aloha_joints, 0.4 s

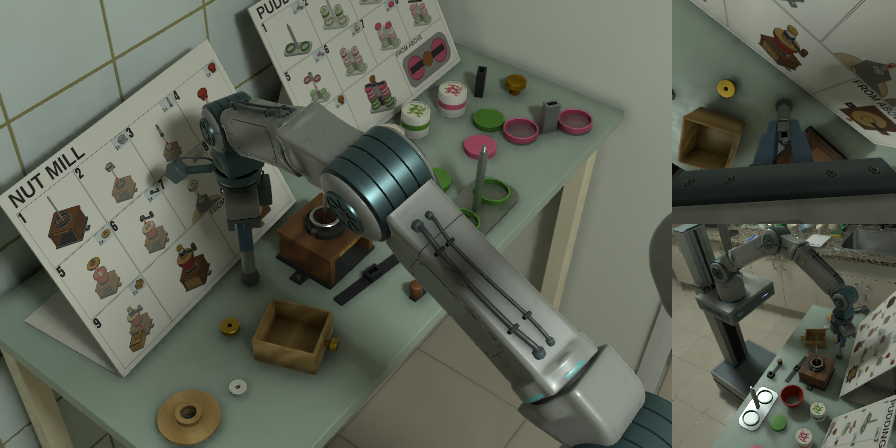R joints -9 57 -18 63 17 63 113, 720 -2 100, 0 0 -100, 84 -54 0, 14. Torso joints 544. Camera -113 550 1095, 54 -47 -70, -67 -74 -1
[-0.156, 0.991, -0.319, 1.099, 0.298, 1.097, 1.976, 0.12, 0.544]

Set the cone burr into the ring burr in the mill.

[-0.132, 0.891, -0.324, 1.048, 0.262, 1.244, 1.898, 0.00, 0.544]
